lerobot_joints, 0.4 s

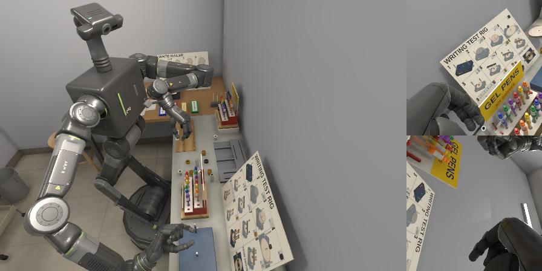R joints 39 72 -84 68 -136 -84 139, 458 -430 234, 97 21 16, -26 87 42, 9, tips 15 30 124, 16 64 125, 6 44 74, -10 41 66, -21 39 60. L joints 79 14 -81 135 43 -103 107, 306 -60 308, 3 -24 -97, -99 13 -6, 13, tips 15 -33 124, 24 -61 125, 7 -61 125, -10 -40 66, -22 -40 59. Torso joints 385. Base. Camera 599 -689 928, -21 71 -67, 97 25 -4
{"right_j1.pos": 38.6, "right_j2.pos": 71.6, "right_j3.pos": -84.3, "right_j4.pos": 68.2, "right_j5.pos": -136.4, "right_j6.pos": -83.7, "right_j7.pos": 138.8, "right_grip.pos": 10, "right_thumb_x.pos": 15.2, "right_thumb_y.pos": 29.7, "right_thumb_z.pos": 124.4, "right_index_x.pos": 15.6, "right_index_y.pos": 64.4, "right_index_z.pos": 125.3, "right_middle_x.pos": 6.3, "right_middle_y.pos": 43.8, "right_middle_z.pos": 73.8, "right_ring_x.pos": -9.8, "right_ring_y.pos": 40.5, "right_ring_z.pos": 65.7, "right_little_x.pos": -21.0, "right_little_y.pos": 38.7, "right_little_z.pos": 59.8, "left_j1.pos": 79.2, "left_j2.pos": 14.4, "left_j3.pos": -81.5, "left_j4.pos": 135.1, "left_j5.pos": 43.1, "left_j6.pos": -102.6, "left_j7.pos": 107.1, "left_grip.pos": 13, "left_thumb_x.pos": 15.0, "left_thumb_y.pos": -33.0, "left_thumb_z.pos": 124.0, "left_index_x.pos": 23.9, "left_index_y.pos": -60.8, "left_index_z.pos": 125.2, "left_middle_x.pos": 6.7, "left_middle_y.pos": -61.0, "left_middle_z.pos": 125.2, "left_ring_x.pos": -9.8, "left_ring_y.pos": -40.3, "left_ring_z.pos": 65.7, "left_little_x.pos": -21.7, "left_little_y.pos": -39.6, "left_little_z.pos": 59.1, "t1.pos": 384.7, "forward.pos": 0.0, "left.pos": 0.0, "turn_left.pos": 0.0}

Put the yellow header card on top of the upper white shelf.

{"right_j1.pos": 38.6, "right_j2.pos": 71.7, "right_j3.pos": -84.3, "right_j4.pos": 68.3, "right_j5.pos": -136.3, "right_j6.pos": -83.6, "right_j7.pos": 138.8, "right_grip.pos": 10, "right_thumb_x.pos": 14.9, "right_thumb_y.pos": 29.7, "right_thumb_z.pos": 124.5, "right_index_x.pos": 15.1, "right_index_y.pos": 64.6, "right_index_z.pos": 125.2, "right_middle_x.pos": 6.1, "right_middle_y.pos": 43.9, "right_middle_z.pos": 73.5, "right_ring_x.pos": -9.8, "right_ring_y.pos": 40.6, "right_ring_z.pos": 65.5, "right_little_x.pos": -20.7, "right_little_y.pos": 38.6, "right_little_z.pos": 59.9, "left_j1.pos": 82.3, "left_j2.pos": 14.4, "left_j3.pos": -83.4, "left_j4.pos": 136.2, "left_j5.pos": 46.4, "left_j6.pos": -102.0, "left_j7.pos": 109.2, "left_grip.pos": 14, "left_thumb_x.pos": 15.0, "left_thumb_y.pos": -32.9, "left_thumb_z.pos": 124.1, "left_index_x.pos": 23.9, "left_index_y.pos": -60.8, "left_index_z.pos": 125.2, "left_middle_x.pos": 6.7, "left_middle_y.pos": -60.6, "left_middle_z.pos": 125.2, "left_ring_x.pos": -9.8, "left_ring_y.pos": -40.3, "left_ring_z.pos": 65.8, "left_little_x.pos": -21.6, "left_little_y.pos": -39.6, "left_little_z.pos": 59.2, "t1.pos": 384.4, "forward.pos": 0.2, "left.pos": 0.0, "turn_left.pos": 0.0}
